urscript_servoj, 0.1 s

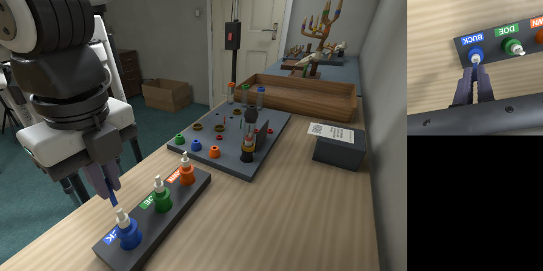R joints 73 106 -81 88 -72 104 16, 704 -244 173, -8 0 -100, -2 100 0, 8. Torso joints 541. Camera 947 -325 387, -50 68 -54, 82 57 -4
servoj([1.2728, 1.8547, -1.4147, 1.5319, -1.2629, 1.8073, 0.2875])
rq_move(236)
set_torso([0.541])

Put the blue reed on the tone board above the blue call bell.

servoj([1.2730, 1.8313, -1.4368, 1.5505, -1.2836, 1.7809, 0.2958])
rq_move(242)
